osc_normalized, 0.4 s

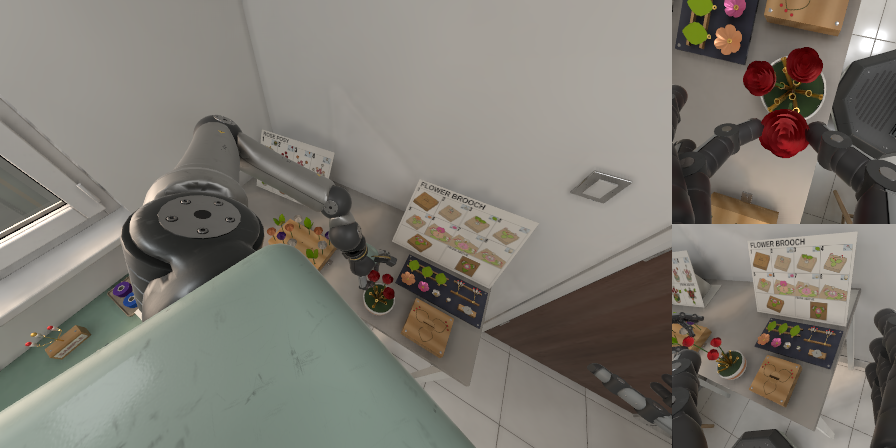R 475 -236 442, 55 71 -44, 68 -69 -25, 126, tips 0 -75 145, 23 74 147, 0 74 147, -23 74 147. L 384 208 224, 29 -27 -92, -89 -44 -15, 31, tips 0 25 145, 23 -77 145, 0 -23 146, -23 -78 145. Base. Head 49 52. Camera 103 56 865, 40 47 -79, 76 -65 0

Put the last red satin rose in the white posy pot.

[-0.002, -0.001, 0.001, 0.000, 0.000, 0.000, -1.00, 0.000, 0.000, 0.000, 0.000, 0.000, 0.000, 0.000, 0.000, 0.000, 0.000, 0.000, 0.000, 0.012, -0.039, -0.072, -0.003, 0.000, -0.004, 0.75, 0.000, 0.000, 0.000, 0.000, 0.000, 0.000, 0.000, 0.000, 0.000, 0.000, 0.000, 0.000, 0.000, 0.000, 0.000, 0.000, 0.000]
